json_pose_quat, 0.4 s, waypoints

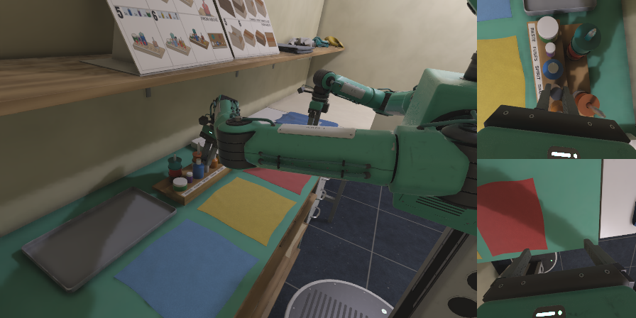R 446 -368 163, 0 0 -100, 0 -100 0, 110. L 710 63 80, 11 36 -93, 95 -31 0, 23. Base. Camera 237 743 546, 39 -79 -48, -86 -49 10
{"right": {"position": [0.446, -0.368, 0.163], "rotation": [0.001, -1.000, 0.000, 0.001], "gripper": 0.110}, "left": {"position": [0.710, 0.063, 0.080], "rotation": [0.114, -0.795, -0.576, -0.153], "gripper": 0.023}, "base": [0.000, 0.000, 0.000]}

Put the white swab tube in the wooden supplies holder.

{"right": {"position": [0.446, -0.368, 0.162], "rotation": [0.000, -1.000, 0.000, 0.001]}, "left": {"gripper": 0.040}}
